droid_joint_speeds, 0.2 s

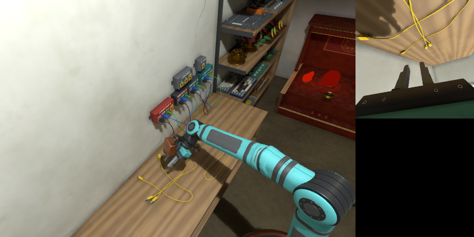R joints 10 2 109 52 67 -100, 713 48 146, 28 69 -67, -94 35 -2, 27. Camera 213 449 1037, 52 -51 -68, -73 -68 -6

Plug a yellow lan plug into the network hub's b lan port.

[-0.30, 0.10, 0.12, 0.15, 0.09, -0.38, 0.76]
